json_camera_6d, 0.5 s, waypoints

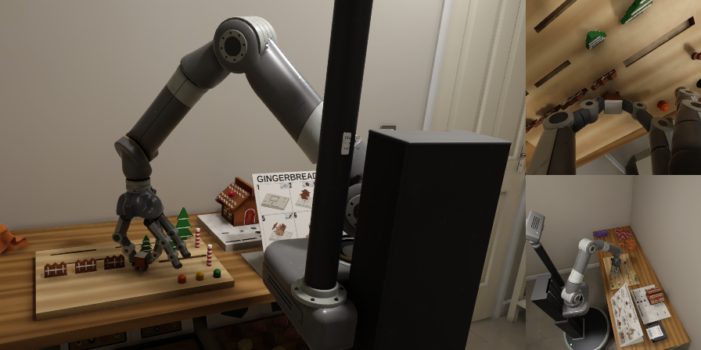R -312 205 1158, -2 97 26, 99 6 -15, 23, tips 0 -25 176, 30 108 170, 0 21 178, -30 106 171. Base. Camera 594, 7 -96 -26
{"arm": {"position": [-0.312, 0.205, 1.158], "rotation": [0.163, -0.249, 0.955, 0.986, 0.063, -0.152], "gripper": 0.023, "thumb": [0.000, -0.025, 0.176], "index": [0.030, 0.108, 0.170], "middle": [0.000, 0.021, 0.178], "ring": [-0.030, 0.106, 0.171]}, "base": [0.000, 0.000, 0.000]}

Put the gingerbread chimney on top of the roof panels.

{"arm": {"position": [-0.294, 0.148, 1.167], "rotation": [0.138, -0.257, 0.956, 0.990, 0.052, -0.129], "gripper": 0.008, "thumb": [0.000, -0.019, 0.174], "index": [0.030, 0.103, 0.174], "middle": [0.000, 0.012, 0.175], "ring": [-0.030, 0.096, 0.175]}, "base": [0.000, 0.000, 0.000]}
